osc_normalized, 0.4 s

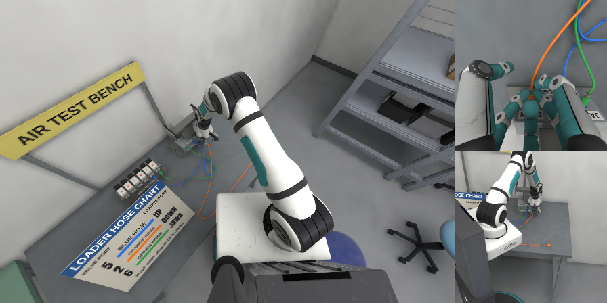R 598 309 909, 11 12 -99, 9 99 13, 44, tips 0 -59 146, 21 -7 147, 8 7 148, 12 -17 93, -7 -5 147. Base. Camera 8 186 1797, 48 -2 -88, -4 -100 0

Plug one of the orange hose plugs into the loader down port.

[0.005, 0.001, 0.010, 0.075, -0.069, 0.002, 0.63, 0.000, 0.000, 0.000, 0.000, 0.000, 0.000, 0.000, 0.000, 0.000, 0.000, 0.000, 0.000, 0.000, 0.000, 0.000, 0.000, 0.000, 0.000]
